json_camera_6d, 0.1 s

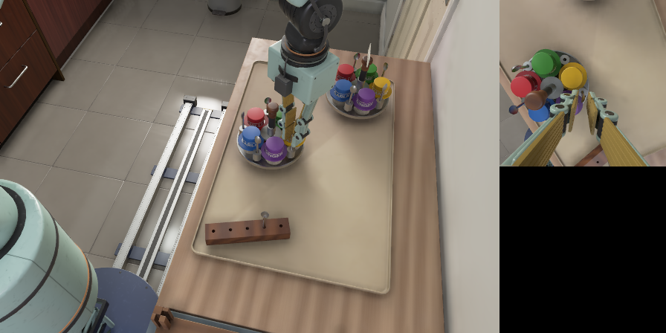R 104 -79 956, 0 58 81, 67 60 -43, 19. Camera 1684, 0 -58 -81
{"arm": {"position": [0.104, -0.079, 0.956], "rotation": [0.741, -0.547, 0.390, 0.672, 0.601, -0.433], "gripper": 0.019}}

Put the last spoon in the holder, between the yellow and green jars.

{"arm": {"position": [0.104, -0.081, 0.954], "rotation": [0.740, -0.547, 0.390, 0.672, 0.601, -0.432], "gripper": 0.019}}
